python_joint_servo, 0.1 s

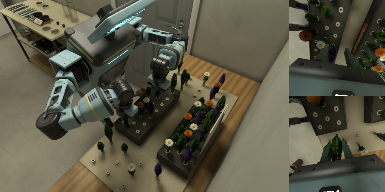R joints 118 54 -77 118 -80 103 -25, 423 -248 232, -1 0 -100, 100 1 -1, 33. L joints 119 8 -80 91 95 -101 -6, 452 -23 231, 0 1 -100, 100 0 0, 51. Torso joints 430. Base. Camera 827 -622 1014, -41 52 -75, 79 61 -1
right.servo_j([2.061, 0.949, -1.346, 2.064, -1.391, 1.803, -0.437])
right.gripper.move(0.033)
left.servo_j([2.077, 0.148, -1.389, 1.591, 1.656, -1.769, -0.109])
left.gripper.move(0.051)
torso.move(0.430)
base.move(0.000, 0.000, 0.000)

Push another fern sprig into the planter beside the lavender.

right.servo_j([2.084, 0.799, -1.368, 2.010, -1.390, 1.789, -0.340])
right.gripper.move(0.031)
left.servo_j([2.118, 0.280, -1.412, 1.635, 1.697, -1.761, -0.191])
left.gripper.move(0.060)
torso.move(0.428)
